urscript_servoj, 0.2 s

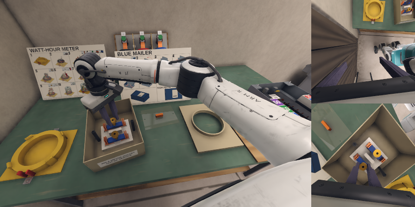R joints 87 -1 -86 61 -94 92 25, 514 42 75, 0 0 -100, -62 79 0, 29. L joints 150 -8 74 97 27 98 76, 138 506 413, 0 0 -100, 0 -100 0, 128. Torso joints 374. Base. Head -20 44. Camera 146 -28 488, 68 -25 -69, -34 -94 0
servoj([1.5185, -0.0232, -1.5034, 1.0719, -1.6480, 1.6081, 0.4295]) # right
rq_move(198) # right
servoj([2.6147, -0.1339, 1.2843, 1.6925, 0.4717, 1.7179, 1.3269]) # left
rq_move(0) # left
set_torso([0.374])
set_base([0.000, 0.000, 0.0000])
set_head([-0.3504, 0.7677])

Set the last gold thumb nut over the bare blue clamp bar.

servoj([1.4854, -0.0294, -1.4598, 1.0622, -1.6986, 1.6294, 0.9180]) # right
rq_move(254) # right
servoj([2.6114, -0.1341, 1.2867, 1.6980, 0.4743, 1.7129, 1.3270]) # left
set_torso([0.376])
set_base([0.000, 0.000, -0.0002])
